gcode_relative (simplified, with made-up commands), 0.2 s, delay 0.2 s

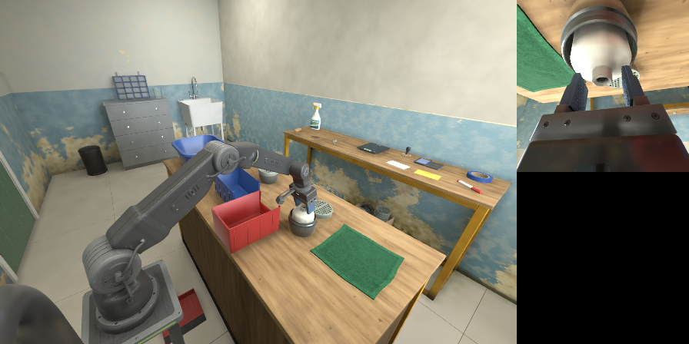R 632 50 119, 27 0 -96, 0 100 0, 54. Camera 72 -425 636, 51 73 -46, 82 -57 0

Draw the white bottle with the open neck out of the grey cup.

G91 G1 X0.1 Y0.0 Z-0.6 A0.0 B0.0 C0.0 S8.0
